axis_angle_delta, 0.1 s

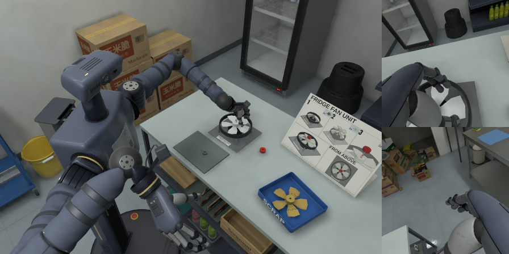R 469 -303 1320, 67 35 -66, 33 -93 -16, 96, tips 15 -12 123, 21 106 124, 4 106 125, -13 107 122, -28 104 102. L 523 490 931, 30 -6 -95, -25 -97 -2, 49, tips 15 -15 125, 24 -78 126, 6 -79 126, -10 -40 63, -22 -39 57. Base. Camera 551 -647 1961, -19 70 -69, 97 23 -4

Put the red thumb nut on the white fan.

right position: 0.0 0.0 0.0
left position: 4.2 -2.9 -0.5; rotation: 0.25 0.81 -0.53 8.0; gripper: 4.8; thumb: 0.0 -0.1 0.0; index: 0.0 -0.1 0.0; middle: 0.0 0.0 0.0; ring: 0.0 0.0 0.2; little: 0.0 0.0 0.1
base: 0.0 0.0 0.0
